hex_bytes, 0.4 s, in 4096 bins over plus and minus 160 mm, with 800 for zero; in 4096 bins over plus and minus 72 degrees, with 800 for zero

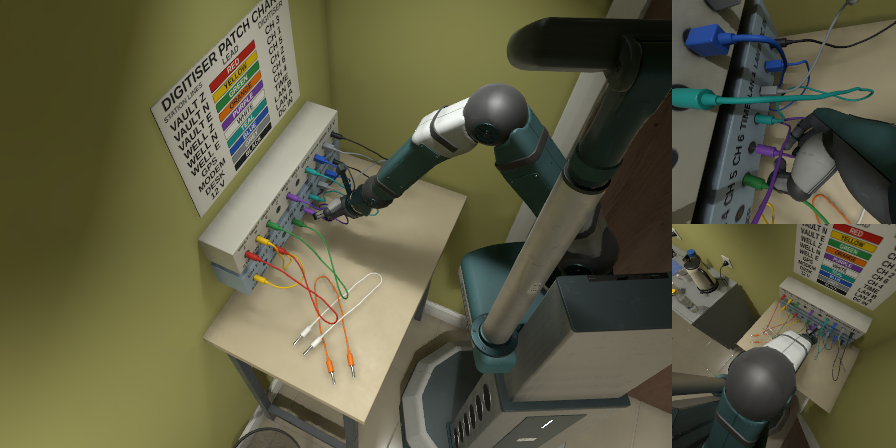R -93 1028 735, -88 46 -12, 30 74 60, 7, tips 18 31 106, 18 63 108, 6 43 74. Base. Camera 2004, -3 82 57, 100 4 0

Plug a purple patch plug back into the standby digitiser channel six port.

811800817800800800F7780484180880C7BB800800800800800800800
